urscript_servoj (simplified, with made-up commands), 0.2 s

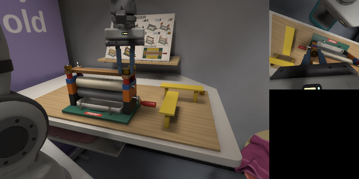R joints -6 -4 126 0 59 -36, 396 36 183, -2 0 -100, -68 74 1, 25. Torso joints 380. Camera 41 -282 299, 73 58 -36, 62 -79 -2
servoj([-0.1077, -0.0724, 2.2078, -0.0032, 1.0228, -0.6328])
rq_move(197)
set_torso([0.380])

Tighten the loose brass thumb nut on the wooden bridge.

servoj([-0.1070, -0.0694, 2.2052, -0.0024, 1.0209, -0.1022])
rq_move(218)
